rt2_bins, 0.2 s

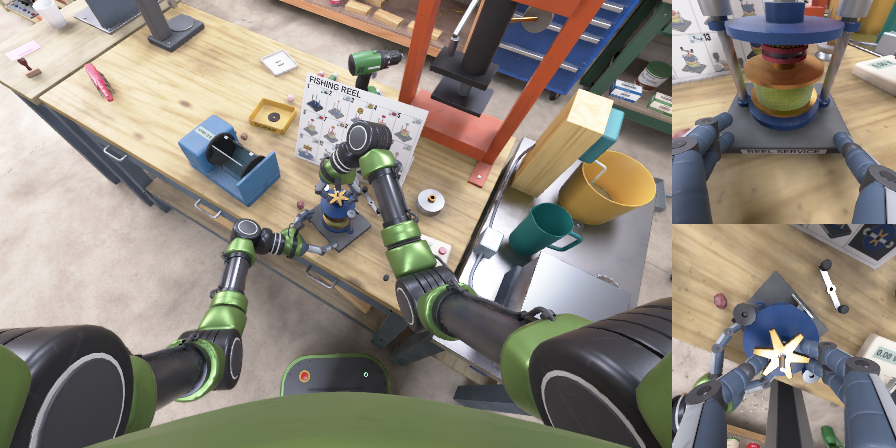R 564 -21 1057, 0 -3 -100, 1 -100 3, 37, tips 0 -27 146, 12 25 147, -12 31 147. L 527 32 934, 56 -70 -45, -80 -60 -7, 109, tips 0 64 145, 12 -63 147, -12 -63 146. Base. Camera 94 -2 1802, 46 -1 -89, -2 -100 0

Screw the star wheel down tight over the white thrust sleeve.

0 128 128 128 128 128 128 204 128 131 125 128 127 126 128 122 126 128 128 128 128 128 128 34 128 128 128 128 128 128 128 128 128 128 128 128
